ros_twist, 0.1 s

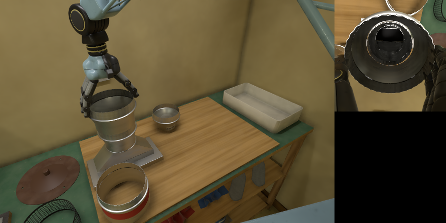R 680 414 351, 0 0 -100, -29 96 0, 152, tips 0 -99 172, 30 90 178, 0 95 176, -30 90 178. Camera 43 321 709, 81 -15 -57, -21 -98 -4

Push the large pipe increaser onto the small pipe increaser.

twist: {linear: {x: -0.003, y: -0.002, z: -0.029}, angular: {x: 0.00, y: 0.00, z: 0.00}}
gripper: {position: 0.152}
thumb: {thumb_x: 0.000, thumb_y: 0.000, thumb_z: 0.000}
index: {index_x: 0.000, index_y: 0.000, index_z: 0.000}
middle: {middle_x: 0.000, middle_y: 0.000, middle_z: 0.000}
ring: {ring_x: 0.000, ring_y: 0.000, ring_z: 0.000}
